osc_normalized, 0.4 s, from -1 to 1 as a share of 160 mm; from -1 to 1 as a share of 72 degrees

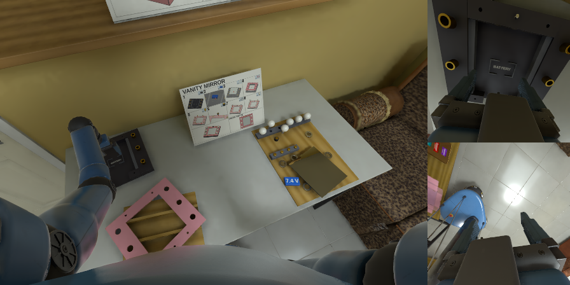R 31 -511 117, 0 0 -100, -40 -92 0, 94. L 523 517 78, 0 0 -100, 51 -86 0, 94. Base. Camera 100 3 884, 54 3 -84, 5 -100 0

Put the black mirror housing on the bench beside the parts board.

[0.000, 0.000, 0.000, 0.000, 0.000, 0.000, -1.00, 0.018, -0.017, -0.107, 0.000, 0.000, 0.000, -1.00, 0.000, 0.000, 0.000]
